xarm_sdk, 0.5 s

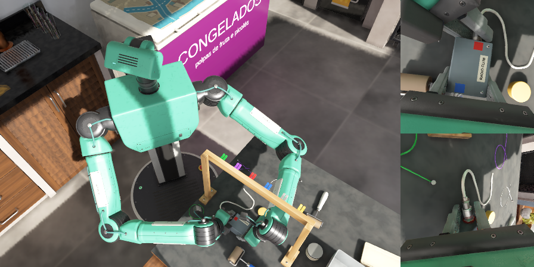R 494 161 831, -38 62 -69, -36 58 73, 27. L 565 194 825, -43 -26 -86, -51 86 0, 60. Base. Camera 939 -44 2047, -58 15 -80, 32 94 -6
right.set_servo_cartesian([493.7, 160.9, 830.5, 133.4, 0.3, -148.7])
right.set_gripper_position(208)
left.set_servo_cartesian([564.5, 194.4, 825.5, -179.8, -30.2, -149.1])
left.set_gripper_position(462)
base.move(0.0, 0.0, 0.0)

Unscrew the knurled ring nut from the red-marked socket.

right.set_servo_cartesian([492.7, 161.9, 830.3, 146.6, 0.2, -148.9])
right.set_gripper_position(0)
left.set_servo_cartesian([564.5, 194.7, 825.2, -179.7, -30.0, -149.1])
left.set_gripper_position(385)
